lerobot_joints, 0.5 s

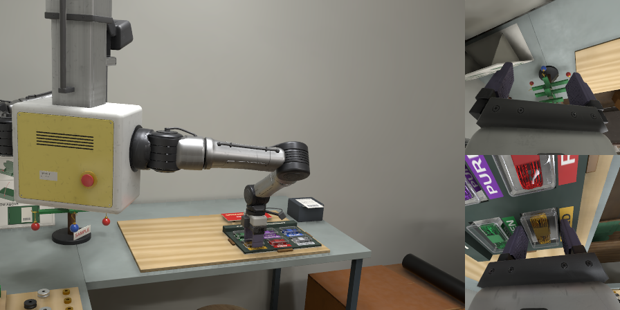R joints 86 72 -121 101 81 -56 -88, 422 -468 798, 0 0 -100, -86 -50 0, 59. L joints 87 43 -72 87 87 -105 44, 585 272 1085, 0 0 -100, 0 -100 0, 94. Torso joints 324. Base. Camera -1318 -595 1493, 97 12 -22, 14 -99 7
{"right_j1.pos": 85.8, "right_j2.pos": 72.2, "right_j3.pos": -120.8, "right_j4.pos": 100.8, "right_j5.pos": 81.0, "right_j6.pos": -56.2, "right_j7.pos": -88.4, "right_grip.pos": 62, "left_j1.pos": 86.7, "left_j2.pos": 42.6, "left_j3.pos": -72.4, "left_j4.pos": 87.1, "left_j5.pos": 86.7, "left_j6.pos": -105.2, "left_j7.pos": 43.6, "left_grip.pos": 100, "t1.pos": 324.4, "forward.pos": 0.0, "left.pos": 0.0, "turn_left.pos": 0.0}

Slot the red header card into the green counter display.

{"right_j1.pos": 87.6, "right_j2.pos": 70.9, "right_j3.pos": -116.9, "right_j4.pos": 100.4, "right_j5.pos": 83.4, "right_j6.pos": -61.5, "right_j7.pos": -69.5, "right_grip.pos": 100, "left_j1.pos": 86.7, "left_j2.pos": 42.7, "left_j3.pos": -72.4, "left_j4.pos": 87.1, "left_j5.pos": 86.7, "left_j6.pos": -105.2, "left_j7.pos": 43.6, "left_grip.pos": 100, "t1.pos": 324.4, "forward.pos": -0.1, "left.pos": 0.1, "turn_left.pos": 0.0}
